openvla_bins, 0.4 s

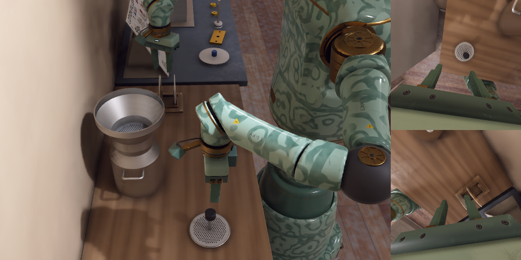R -108 -211 1317, 1 76 65, -89 -29 35, 40. L 42 126 917, 0 73 68, -2 -68 73, 64. Base. Camera 987, 0 -73 -68

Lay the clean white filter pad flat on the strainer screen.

141 119 183 132 84 91 93 128 128 128 128 128 128 149 128 128 128
